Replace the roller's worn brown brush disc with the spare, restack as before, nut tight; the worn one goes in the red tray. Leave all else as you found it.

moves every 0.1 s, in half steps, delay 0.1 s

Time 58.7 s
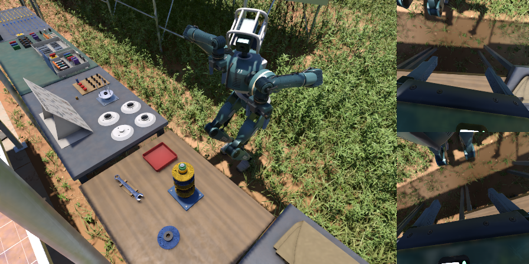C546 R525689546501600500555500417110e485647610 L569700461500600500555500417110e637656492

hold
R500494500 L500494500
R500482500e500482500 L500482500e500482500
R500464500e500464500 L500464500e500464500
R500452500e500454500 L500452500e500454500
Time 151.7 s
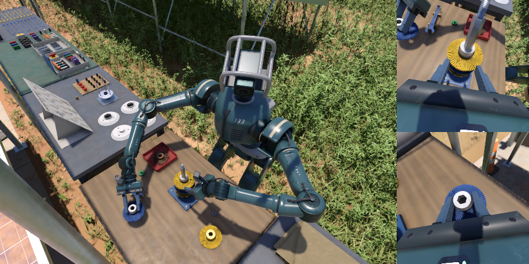C546 R423741368515564425402499480042e429683482 L490728384443564552568500574058e596683339

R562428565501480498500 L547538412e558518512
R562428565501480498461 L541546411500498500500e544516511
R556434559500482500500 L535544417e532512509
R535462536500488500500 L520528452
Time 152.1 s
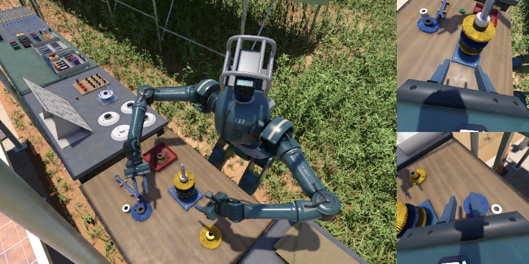C546 R436726382525564427406499467026e428673497 L500736366443564551567500575058e606687342

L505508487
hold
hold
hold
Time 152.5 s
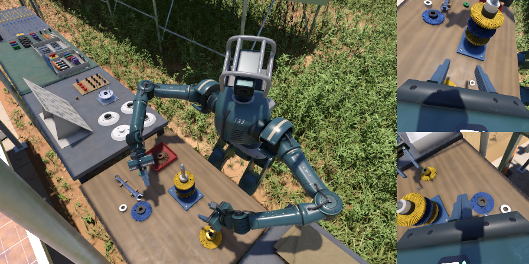C546 R439723385527564428407499464000e428673498 L502738362443564551567500574058e606687342

R491506500500502500540 L504506489
R480516498500506500540 L511514476
R463530496500512500540 L520524456500498500500
R446542495500518500538 L528534438
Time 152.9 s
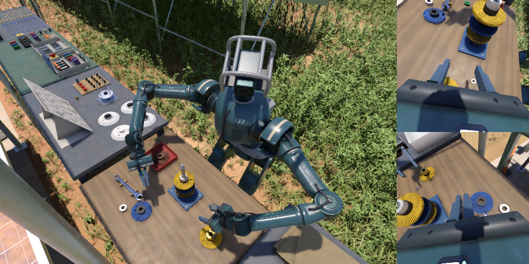C546 R437724384526564428406499466009e428674498 L503740360443564551567500575058e607687342

R430556493500522500500 L531540428500498500500
R420562492500524500500 L529540431500498500500
R417564493500526500500 L522528448
R417562493500526500500 L514518467
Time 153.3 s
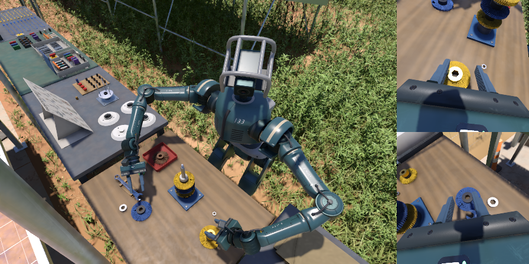C546 R423735383515564425402500480045e427679496 L509747346442564550566500575058e609690343

R428556494500522500500 L506508485
R437548494500520500500
R455534495500514500500
R474518497500508500500
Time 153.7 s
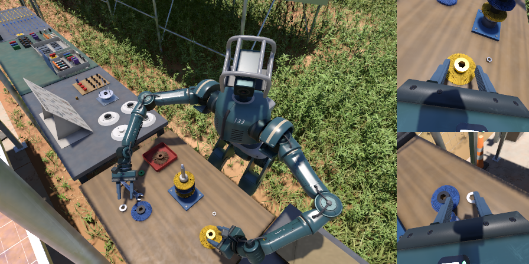C546 R407748381503564423400500497047e428687491 L511750341442564550566500575058e608691343

R488508500
R496502500500502500500
hold
hold
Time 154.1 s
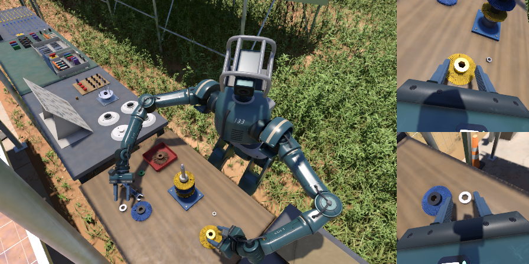C546 R403750381500564423400500501047e428689490 L511750341442564550566500575058e608691343

R500508496
R500520488500502500500
R498536478500504500500
R498542476501506503500
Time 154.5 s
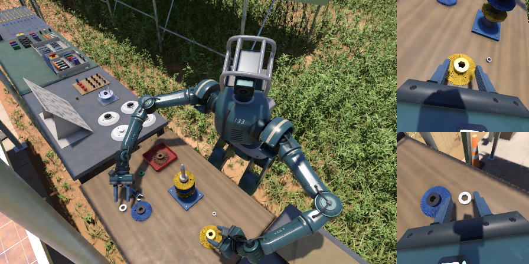C546 R403753379499564423400500502047e429691486 L511750341442564550566500575058e608691343

R498538478
R499526486
R499514493500502500500
hold
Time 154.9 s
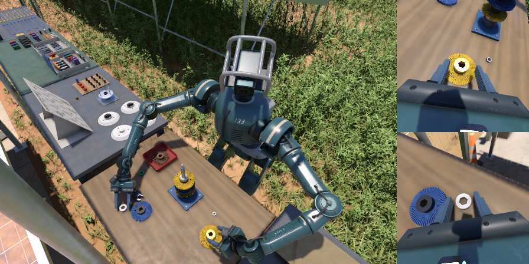C546 R403760375497564424400499504047e430695482 L511750341442564550566500575058e608691343

hold
R500500500500500500460
R500500500500500500460
R500500500500500500460
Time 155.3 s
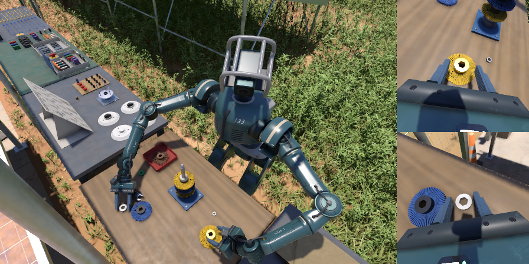C546 R403760375496564424400499505047e430695482 L511750341442564550566500575058e608691343

R500500500500500500462
hold
hold
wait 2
R500488500
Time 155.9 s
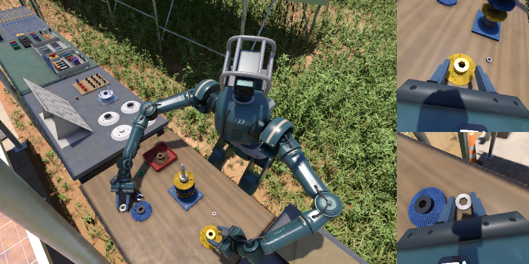C546 R403760375496564424400499505034e430695482 L511750341442564550566500575058e608691343

R502472501
R507456504500498500500
R517450507500494500500
R539464517500488500500e492466530
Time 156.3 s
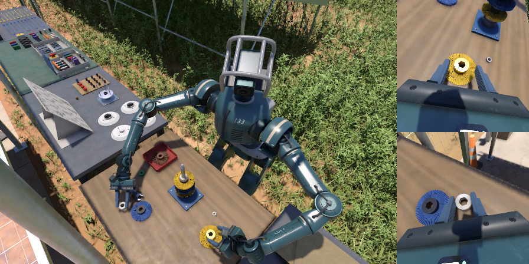C546 R404754375497564423400499504034e429691483 L511750341442564550566500575058e608691343

R562484528501482498500e493474537 Le498496499
R576500536501478498500
R575504535500478500500
R559510526500482500500
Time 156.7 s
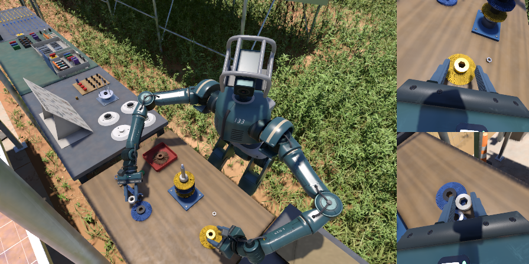C546 R419751382508565424401499489034e428685492 L511750341442564550566500576058e608690343

R539504517500488500500
R518502508
hold
hold
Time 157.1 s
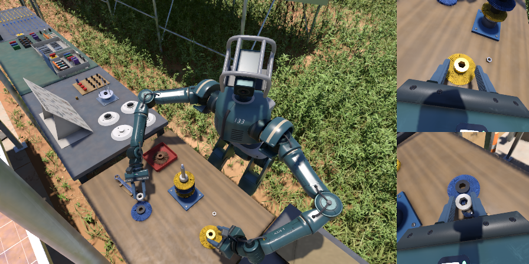C546 R424751385512565425401499484034e427685495 L511750341442564550566500575058e608691343

hold
R500500491
R503500479
R504500461499500497500
R505500450
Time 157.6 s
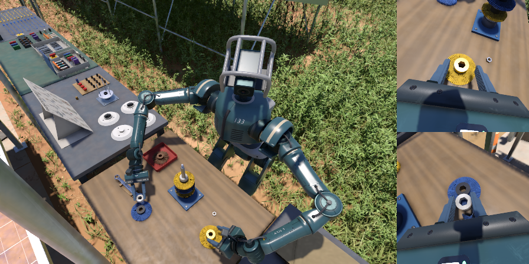C546 R425751382512565425401500483034e428686493 L511750341442564550566500575058e608691343

R505500450
R506502457
R503508474
R501514489
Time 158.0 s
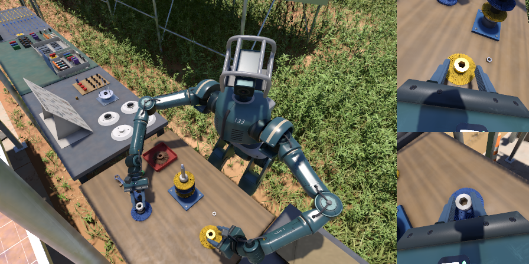C546 R426752372513564425401501483034e429688483 L511750341442564550566500575058e608691343

R499516497
R500514500500498500524
R499510502
hold
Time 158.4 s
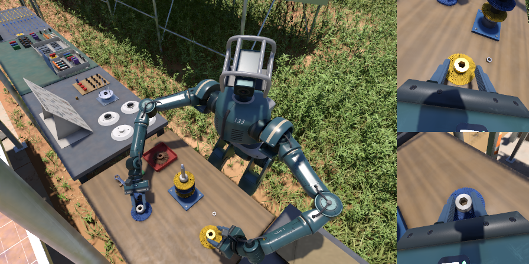C546 R426755371514564425402501483045e430691482 L511750341442564550566500575058e608691343

R500500500
hold
hold
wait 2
R502506501500496500500
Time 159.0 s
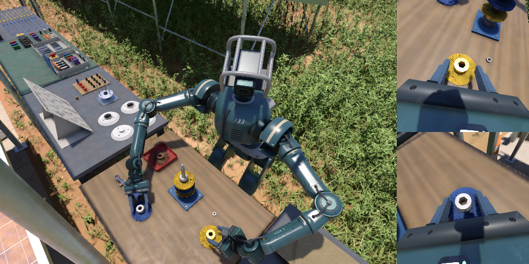C546 R426755371514564425402501483058e430691482 L511750341442564550566500575058e608691343

R502512501500492500500
R502516501500492500500
R502514501499492502500
R502510501
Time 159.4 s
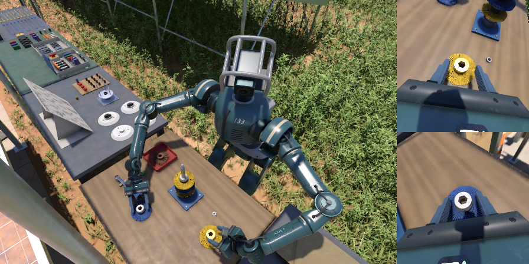C546 R426757371517564425402500479058e430694482 L511750341442564550566500575058e608691343

hold
hold
R500498500500500500460
R500498500500500500460
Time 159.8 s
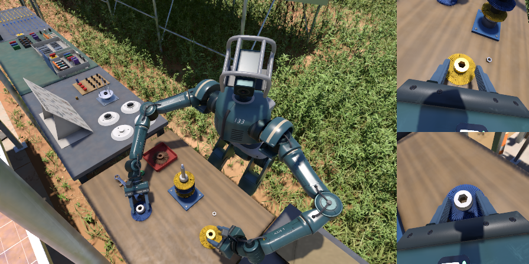C546 R426758371518564425403500476058e430696482 L511750341442564550566500575058e608691343

R500500500500500500460
R500500500500500500460
R500502500500500500490
R500502500500500500490
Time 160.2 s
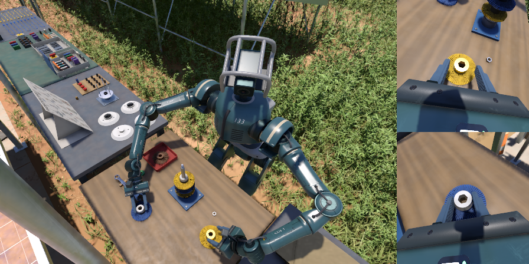C546 R426758371518564425403500476041e430696482 L511750341442564550566500575058e608691343

R500502500500500500490
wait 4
R502496492
R503486483
R504462481
R506440490
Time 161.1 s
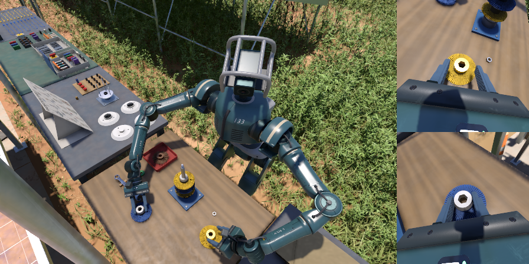C546 R427755369518564425403500476041e430694480 L511750341442564550566500575058e608691343

R513424505500496500500
R525418521500492500500
R539418540500488500500e491438545 Le500498500
R549422555501484498500
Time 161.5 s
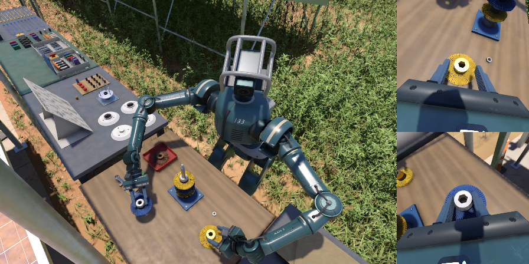C546 R431740372521564426404499473041e429686483 L511750341442564550566500575058e608691343

R554422562501482498500
R556424563500482500500
R556422563500482500500
R555422565501482498500
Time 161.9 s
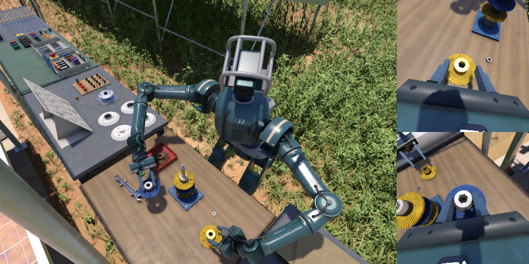C546 R442724385529564429408499461041e428675496 L511750341442564550566500575058e608690343

R554422564501482498500
R554422562500480500500
R556422563500480500500e512478552
R554422562498482499500e514480549
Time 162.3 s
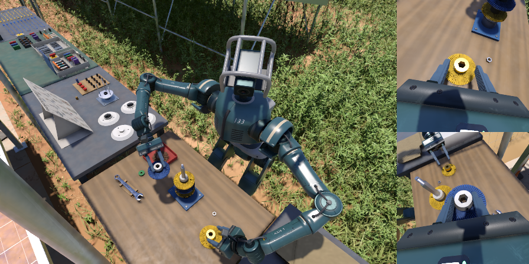C546 R455705401539565435415499448041e430668512 L511750341442564550566500575058e608690343

R552426559499484497500e514482545
R546436553501484498500
R533454539500488500500
R520472522500492500500
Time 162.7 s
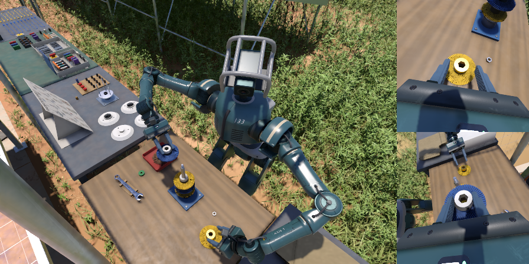C546 R463693411546564439420500440041e432665519 L511750341442564550566500575058e608690343

R509486509
hold
R500498500
hold
R501500498 L500502500
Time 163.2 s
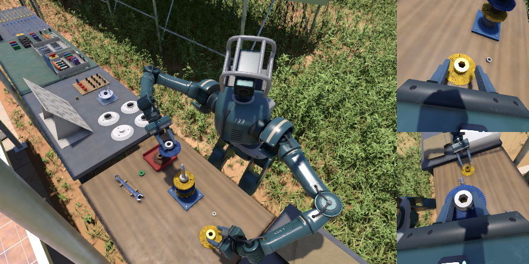C546 R465690413547565440422500438041e433665521 L511750341442564550566500575058e608690343

R508500490 L496510503
R518500476 L492520507
R533500452 L486534513500498500500
R548502435 L482544515
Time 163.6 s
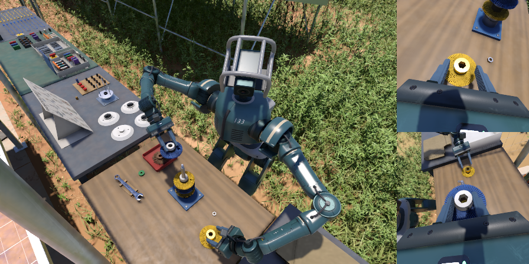C546 R468690410547565440422500438041e432664518 L510753342442564550566500576058e607691342

R551504432e497470427 L486538513
R545506440498500499500e502472435 L489526508500500500460
R529518461 L494512503500500500460
R515534481 L498504503500500500460
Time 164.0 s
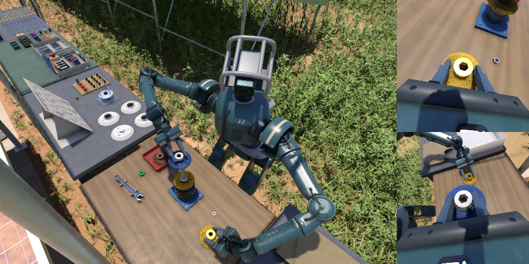C546 R478691396548564440422500438041e432658504 L507760345442564550565500576049e604694342

R505542496 L500500500500500500460
R500546500 L500500500500500500490
R500546500 L500500500500500500490
R500546500 L500500500500500500490
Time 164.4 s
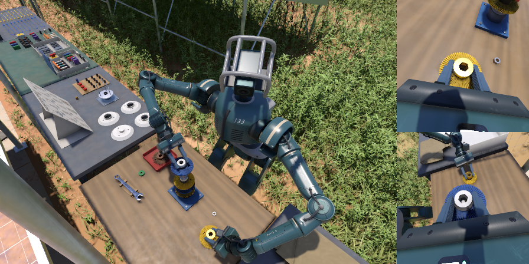C546 R479702395548564440422500438041e430661500 L507760345442564550565500576041e604694342

R499548502
R499550502
R497552501
R498552499
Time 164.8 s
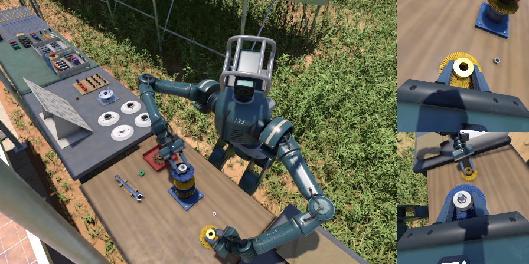C546 R480711395548564440422500438041e430664499 L507760345442564550565500576041e604694342

R498540499
R499526502500500500517
R499514502
R500504500
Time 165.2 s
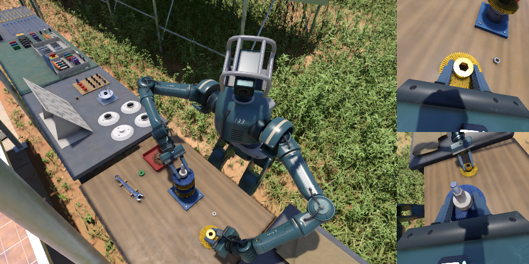C546 R479719395548564440422500438049e429668498 L507760345442564550565500576041e604694342

hold
hold
hold
R492498510 L500488500
R482494524e501498531 L499472502
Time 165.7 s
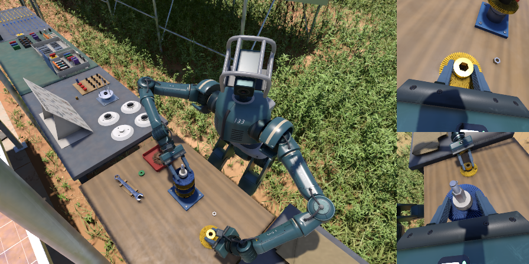C546 R479719395548564440422500438058e429669499 L507760345442564550565500576041e604694342

R466490545 L499446506
R448490560 L498424512
R432502568500498500500 L492414527
R422516566500496500500 L485410547
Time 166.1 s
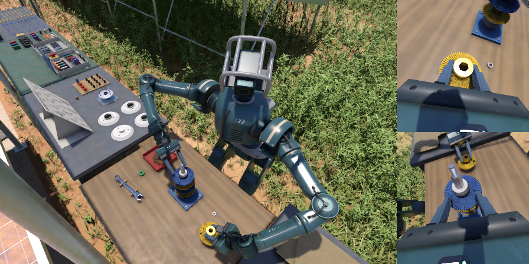C546 R470717405548564440422500438058e429673514 L506747347442564550565500576041e607689342

R415536553502494501500 L483412555500502500500
R412550543502492501500 L481412558
R412556535501492498500e503520511 L481414558e495468497
R412558535500492500500e501524507 L481412558503502499500
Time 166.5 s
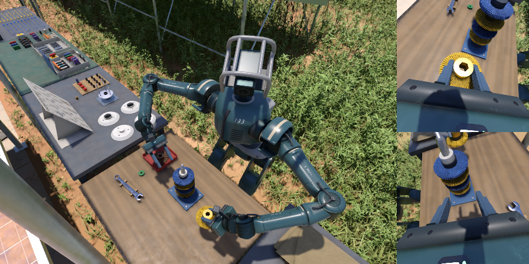C546 R454724415550564442424500435058e431679522 L503731357442565550565500576041e608685342

R413556534499492502500e501524498 L481414558
R413560534502492501500 L481414558
R413558534502492501500 L481414558
R413556534500492500500 L482414557
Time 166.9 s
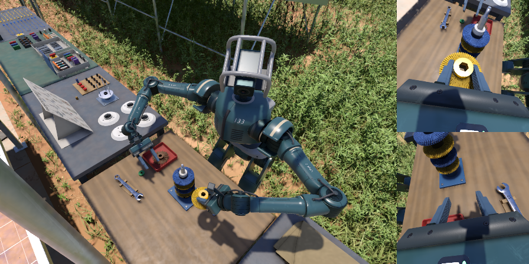C546 R433738423554564445429500430058e430685521 L498710370442565550566500576041e604677341

R419552530500492500500 L484422553500502500500
R428546526501494503500 L485430547
R448534519501496503500 L489450533
R466522511 L494470519
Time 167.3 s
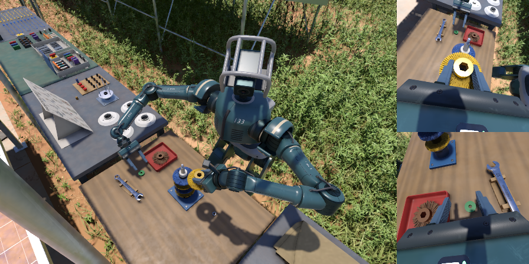C546 R418747429556564448432500427058e429689516 L495696380443565550566500575041e600672341

R484510505 L498486508
hold
hold
L500500500
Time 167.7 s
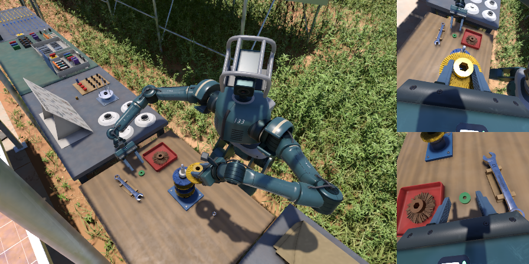C546 R413750430557564449433500426058e429691513 L494691383443565550566500575041e598670341

R500502500 L499500502
R505510496 L491500509e493488501
R509522491 L480500519
R514536487 L462500536
R517546482 L446500548
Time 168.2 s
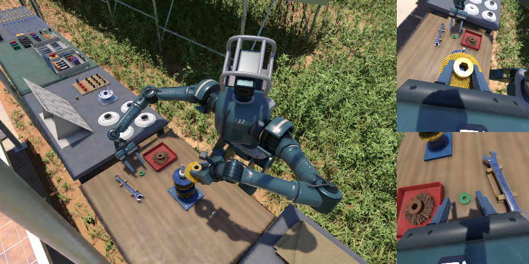C546 R414754429556565449433500426058e429693512 L491692385443565550566500575041e593668340

R516542484 L440500554502500501500
R510530490500498500460 L444504551
R505514496500498500460 L462516536
R502504497500500500460 L479528521
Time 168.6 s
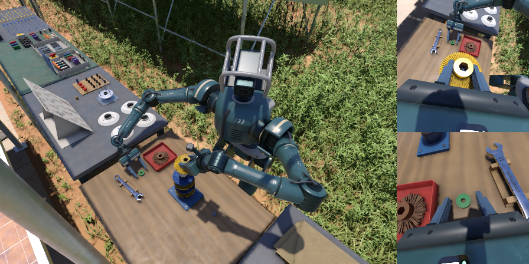C546 R417761426557564449433500425052e429696509 L478692396443564551566500575041e579664341

R500500500500502500460 L493536508
R500500500500500500461 L499540502
L498542499e499512497
L500542500e498508499
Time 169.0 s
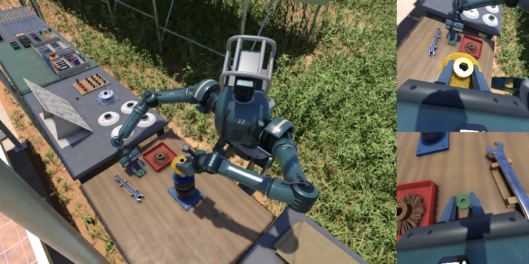C546 R417761426557564449433500426031e429696509 L477699398442564551566500575041e578667340

L500542500
L503540499
L503530499
L503522499500500500517
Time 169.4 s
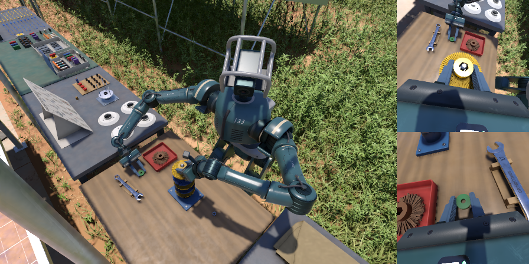C546 R417761426557564449433500426030e429696509 L476709398442564551566500575041e577670340

L503514499
hold
L500500500
hold
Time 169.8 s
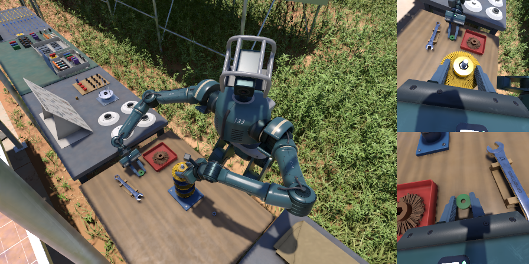C546 R417761426557564449433500426030e429696509 L477711398442564551566500575058e577671339

hold
R500488500 L507498492
R503472499e497480505 L519494483
R506448497500502500500 L539492467498500499500
R515430494 L554494452497500496472
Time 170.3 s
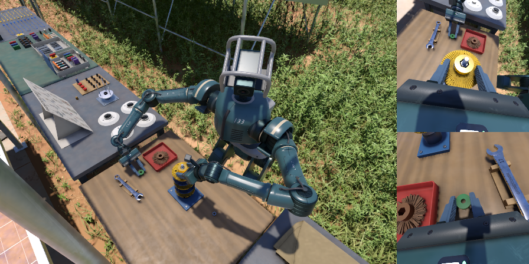C546 R418759426557564449433500426030e429694510 L478711396442564551566500575058e580671339

R535420487500504500500 L562506443493500492500
R556422478500508500500 L562526446488500484500
R565424474498510499500 L554544457482498479500
R567426473498510499500 L543558464478498474500
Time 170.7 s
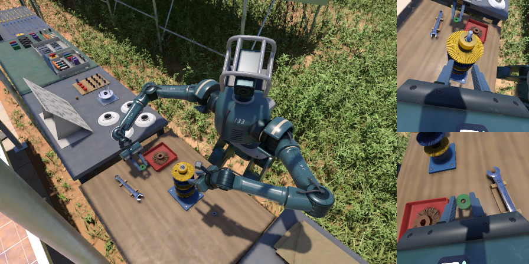C546 R425743424555565447430500428030e429687517 L491712385446570548566500575037e593673339

R570426473500508500500e505466519 L534564471475498470500e490482501
R570426473501508498500e504464514 L532564475475496470500e481482501
R570426473501510498500 L532562476476496473500e477486501
R569426474498510499500 L532562476476498473500
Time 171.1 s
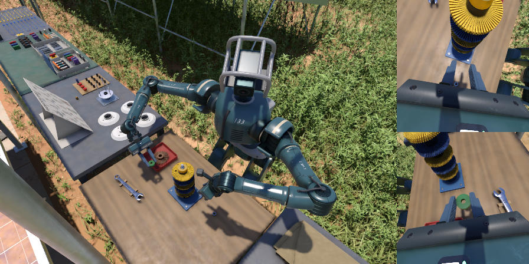C546 R442725417551565443425500434030e431678522 L501727378464588531564499577030e592670340

R570426473498510499500 L532562476477498471500
R569426474500510500500 L532562476477496471500
R570426473500508500500 L532562476476496473500
R568428472500508500500e502454480 L532560476476498473500
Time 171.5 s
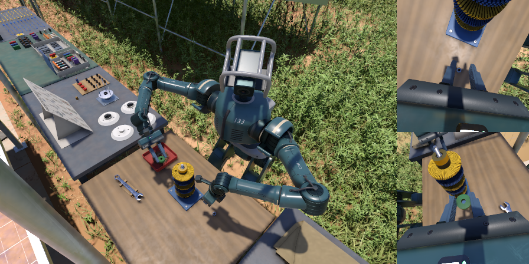C546 R455711413547564439421500439030e431673521 L507739374480596517562499578030e587670340

R565432474501510498500e504450477 L528562479478498474500
R555440480501508498500e505456478 L524562481482498479500
R538458485498506499500e505468482 L515548490489498487500
R524476490 L505532496
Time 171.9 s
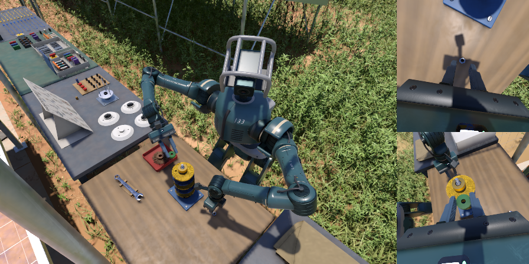C546 R470695407543565437417500444030e432662516 L513753369499600501561500579030e577671339

R511488497 L501516498
L500506500
hold
hold
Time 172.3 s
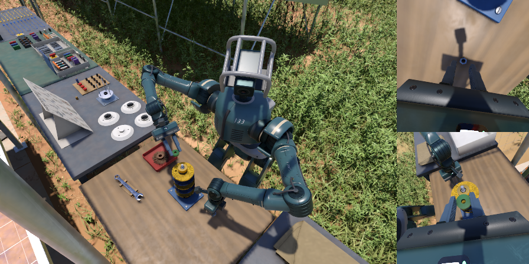C546 R472693406542564436416500445030e432661515 L514756368500600500561500579030e577672339

R506500490 L500506500
R513500477 L500514500
R523500463 L499526502e488506500
R530502455 L499532502
